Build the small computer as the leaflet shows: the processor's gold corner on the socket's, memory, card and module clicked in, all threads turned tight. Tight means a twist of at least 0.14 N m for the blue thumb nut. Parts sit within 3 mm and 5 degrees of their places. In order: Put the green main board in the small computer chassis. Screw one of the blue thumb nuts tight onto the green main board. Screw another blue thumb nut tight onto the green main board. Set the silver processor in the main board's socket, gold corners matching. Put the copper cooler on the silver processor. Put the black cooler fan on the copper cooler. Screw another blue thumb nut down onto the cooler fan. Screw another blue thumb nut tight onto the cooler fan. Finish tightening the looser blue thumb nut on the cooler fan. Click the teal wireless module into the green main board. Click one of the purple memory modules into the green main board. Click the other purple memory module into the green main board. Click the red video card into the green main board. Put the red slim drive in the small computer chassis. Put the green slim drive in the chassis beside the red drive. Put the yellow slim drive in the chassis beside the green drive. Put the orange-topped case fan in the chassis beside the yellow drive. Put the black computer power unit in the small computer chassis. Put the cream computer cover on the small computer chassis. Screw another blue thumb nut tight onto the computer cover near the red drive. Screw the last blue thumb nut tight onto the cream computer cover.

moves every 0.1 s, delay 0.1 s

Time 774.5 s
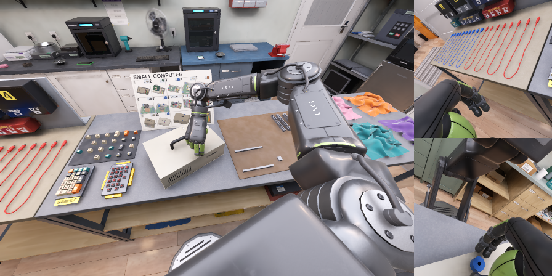C548 R493611335500600499485499401027t515526625i524568626m507568625r490540564l478540558e558541335 L357585243500600500589500455040t515480624i523426626m506426625r490460566l479461560e385559159 E472548

Rr500500502
Rl500500501
hold
R502500500
hold
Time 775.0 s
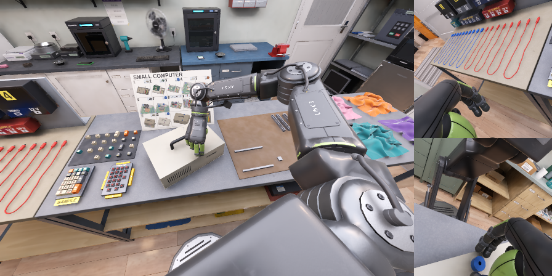C548 R493612335500600499484499401027t515526625i524568626m507568625r490540566l478540559e558541335 L357585243500600500589500455040t515480624i523426626m506426625r490460566l479461560e385559159 E472548

hold
hold
Rt500505500i500493500m500495500
hold
R501499499501501500500t500505500i500493500m500494500
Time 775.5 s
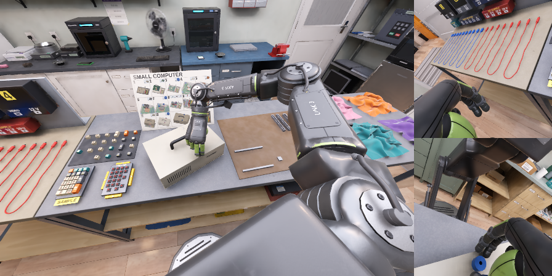C548 R493612335500600499484499401022t515528625i524565626m507565626r490540566l478540559e558541335 L357585243500600500589500455040t515480624i523426626m506426625r490460566l479461560e385559159 E472548

Rt500500499i500493500m500494500
R502499499500502500500i500493500m500494500
Ri500498499m500494500
R501499500500501500500t501506499i499496498m499498499
